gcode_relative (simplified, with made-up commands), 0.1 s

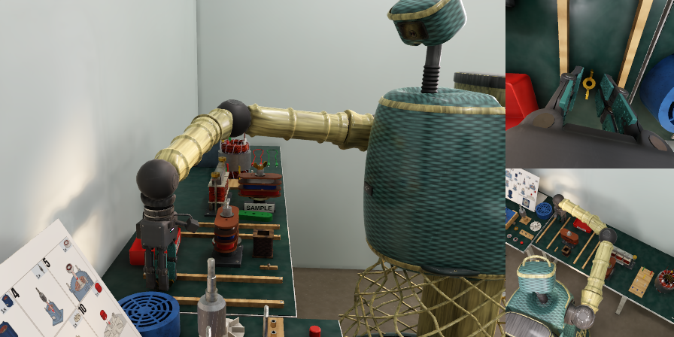R 775 260 31, 1 -1 -100, 32 95 0, 33. Base. Camera 676 1158 534, -11 -96 -27, -99 11 2

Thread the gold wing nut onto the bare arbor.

G91 G1 X-0.1 Y-0.4 Z-2.8
